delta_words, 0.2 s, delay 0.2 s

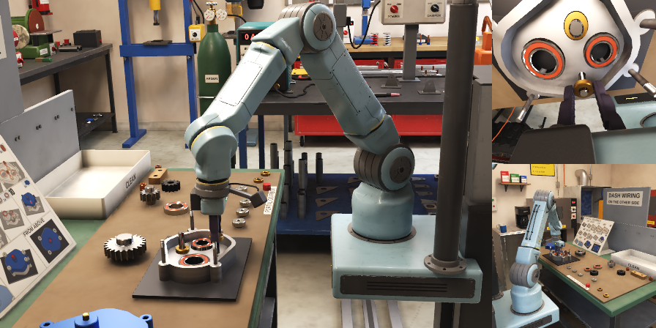R -76 486 1090, -1 100 0, 7 0 100, 26. Base. Camera 563, -1 30 95, 100 3 0

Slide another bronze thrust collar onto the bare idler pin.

R down 10 close 26 B500500500
